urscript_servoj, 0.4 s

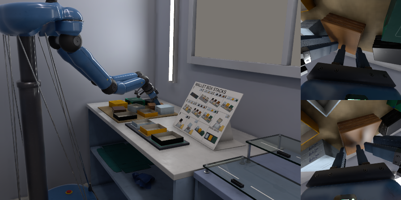R joints -26 38 58 -7 -59 41, 728 70 59, 59 17 -79, 13 94 30, 34. L joints 2 38 59 28 -72 -22, 746 141 62, 42 -44 -80, 37 88 -29, 35. Torso joints 637. Base. Camera -195 -1681 513, 43 88 -21, 90 -44 1
servoj([-0.4468, 0.6672, 1.0104, -0.1165, -1.0286, 0.7095]) # right
rq_move(163) # right
servoj([0.0395, 0.6671, 1.0223, 0.4947, -1.2604, -0.3921]) # left
rq_move(161) # left
set_torso([0.637])
set_base([0.000, 0.000, 0.0000])

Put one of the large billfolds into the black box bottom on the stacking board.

servoj([-0.4539, 0.6764, 1.0553, -0.1155, -1.0812, 0.7101]) # right
rq_move(167) # right
servoj([0.0315, 0.6620, 1.0921, 0.4885, -1.3171, -0.3545]) # left
rq_move(165) # left
set_base([0.000, 0.000, -0.0004])
